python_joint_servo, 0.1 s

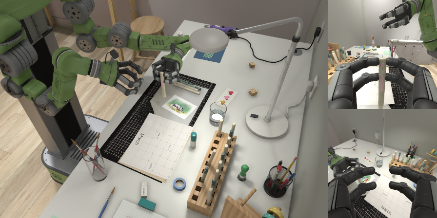R joints 3 -24 90 86 68 -114 112, 546 -97 315, 77 46 -45, 52 -86 1, 27, tips 18 -21 130, 18 21 131, -18 21 131, -18 -21 131. L joints 12 2 89 2 135 -128 48, 552 48 208, 0 -100 -2, -100 0 0, 9, tips 19 13 129, 18 -12 129, -18 -13 129, -18 12 129. Torso joints 518. Base. Camera 946 -736 973, -30 61 -73, 91 41 -4
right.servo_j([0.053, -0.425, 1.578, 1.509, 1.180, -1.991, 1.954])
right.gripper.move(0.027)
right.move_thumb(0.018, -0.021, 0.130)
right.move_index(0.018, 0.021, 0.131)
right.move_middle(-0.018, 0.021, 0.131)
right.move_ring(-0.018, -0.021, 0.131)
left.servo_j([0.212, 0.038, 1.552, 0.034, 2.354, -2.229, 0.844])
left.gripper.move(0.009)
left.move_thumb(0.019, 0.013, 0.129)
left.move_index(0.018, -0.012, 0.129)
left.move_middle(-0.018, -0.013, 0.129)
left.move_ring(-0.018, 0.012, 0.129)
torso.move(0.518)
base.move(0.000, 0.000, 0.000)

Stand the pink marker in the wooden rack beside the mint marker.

right.gripper.move(0.026)
right.move_index(0.018, 0.022, 0.131)
right.move_middle(-0.018, 0.020, 0.130)
right.move_ring(-0.018, -0.022, 0.131)
left.gripper.move(0.000)
left.move_thumb(0.018, 0.003, 0.122)
left.move_index(0.018, 0.005, 0.119)
left.move_middle(-0.018, 0.005, 0.118)
left.move_ring(-0.018, -0.006, 0.119)
base.move(0.006, -0.007, 0.000)
